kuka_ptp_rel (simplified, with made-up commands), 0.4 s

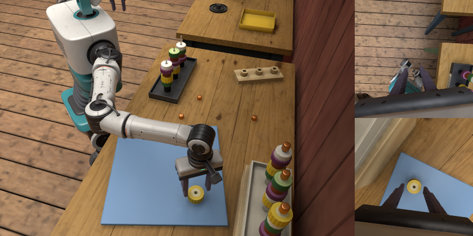R joints 78 120 -75 69 -86 96 -124, 91 -761 66, 0 0 -100, -96 29 0, 65. L joints 139 51 -93 121 -46 103 -54, 283 193 239, 1 0 -100, 79 -62 1, 40. Torso joints 381. Base. Camera -195 -1095 870, 37 57 -73, 84 -54 0

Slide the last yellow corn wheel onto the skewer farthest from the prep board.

R: PTP_REL {A1 1.03, A2 0.18, A3 -3.72, A4 0.65, A5 0.58, A6 -2.83, A7 0.13}
L: PTP_REL {A1 0.01, A2 -0.05, A3 0.00, A4 -0.01, A5 0.02, A6 -0.01, A7 0.03}
